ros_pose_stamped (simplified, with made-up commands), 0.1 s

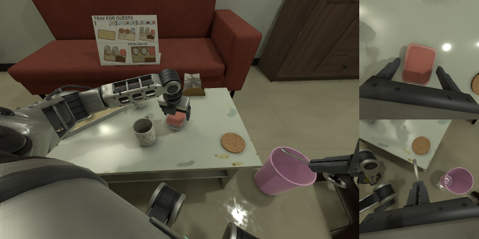R 391 -191 175, 15 42 -89, 94 -34 0, 4. L 477 248 58, 26 4 -97, 17 -99 0, 93. Base. Head 28 48. Camera 110 37 499, 59 32 -74, 47 -88 0
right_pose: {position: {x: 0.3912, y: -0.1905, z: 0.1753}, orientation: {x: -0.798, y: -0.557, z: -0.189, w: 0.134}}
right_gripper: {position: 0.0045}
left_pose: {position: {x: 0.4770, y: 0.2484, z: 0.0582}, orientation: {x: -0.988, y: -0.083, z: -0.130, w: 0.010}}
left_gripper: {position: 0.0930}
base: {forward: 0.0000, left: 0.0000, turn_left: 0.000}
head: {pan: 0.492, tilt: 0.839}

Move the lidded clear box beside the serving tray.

right_pose: {position: {x: 0.3912, y: -0.1905, z: 0.1754}, orientation: {x: -0.798, y: -0.557, z: -0.190, w: 0.134}}
right_gripper: {position: 0.0000}
left_pose: {position: {x: 0.4777, y: 0.2489, z: 0.0540}, orientation: {x: -0.988, y: -0.083, z: -0.130, w: 0.010}}
left_gripper: {position: 0.0710}
head: {pan: 0.490, tilt: 0.838}
